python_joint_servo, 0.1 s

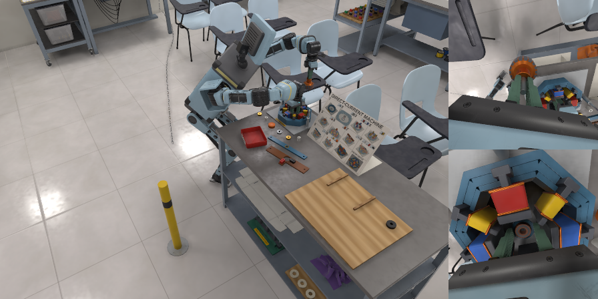R joints 146 15 -109 86 -69 79 100, 551 -45 32, 0 -1 -100, -56 -83 1, 41. L joints 151 33 -91 82 109 -104 84, 569 197 186, 1 -1 -100, 54 -84 1, 12. Torso joints 253. Base. Camera 956 -1867 1395, -34 66 -67, 91 42 -4
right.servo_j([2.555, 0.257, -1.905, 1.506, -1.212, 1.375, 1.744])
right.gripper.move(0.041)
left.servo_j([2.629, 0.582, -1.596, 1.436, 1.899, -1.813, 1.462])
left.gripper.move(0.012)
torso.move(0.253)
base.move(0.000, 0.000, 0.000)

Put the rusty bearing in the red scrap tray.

right.servo_j([2.557, 0.259, -1.905, 1.510, -1.211, 1.375, 1.746])
right.gripper.move(0.020)
left.servo_j([2.636, 0.579, -1.592, 1.431, 1.903, -1.821, 1.462])
left.gripper.move(0.000)
